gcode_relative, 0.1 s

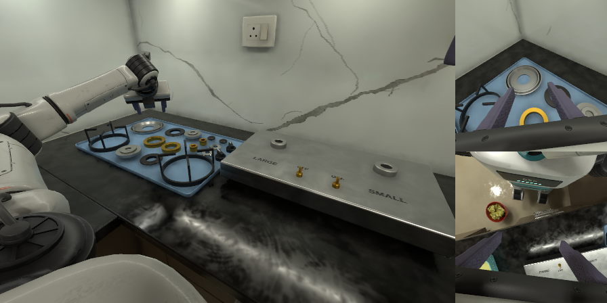R 304 27 353, 0 0 -100, 0 100 0, 128. L 333 834 128, 23 76 -61, 96 -29 0, 73. Base. Head 54 29. Camera 124 73 354, 52 71 -48, 81 -59 0

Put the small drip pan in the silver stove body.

T2 G91 G1 X0.6 Y21.4 Z-5.2 A-0.1 B0.0 C1.7 S73.0
